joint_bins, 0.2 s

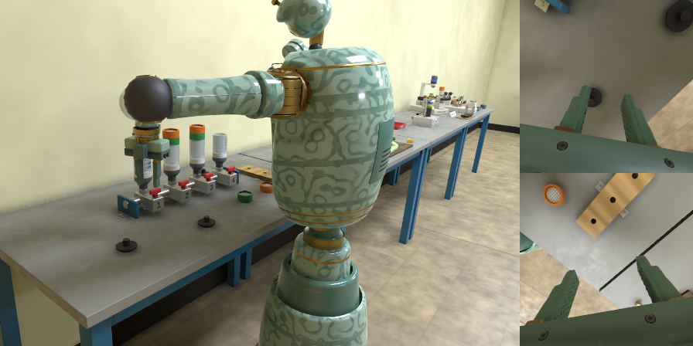R joints 99 93 -70 131 -126 133 123, 318 -400 318, 0 0 -100, 74 -68 0, 73. L joints 100 68 -103 119 -124 95 -55, 417 317 166, 0 0 -100, -98 -21 0, 39. Torso joints 296. Base. Camera -330 1117 542, 43 -85 -30, -88 -47 5

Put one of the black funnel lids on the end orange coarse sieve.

128 128 128 128 128 128 128 170 110 140 122 111 127 102 113 87 128 128 128 128
